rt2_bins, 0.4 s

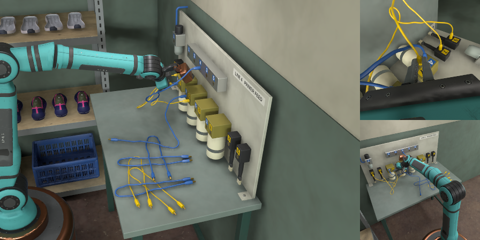R 808 96 177, 53 53 -66, 3 77 64, 11. Camera 278 -1407 983, 31 79 -53, 93 -35 2

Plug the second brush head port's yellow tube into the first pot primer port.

0 136 126 121 129 128 128 254
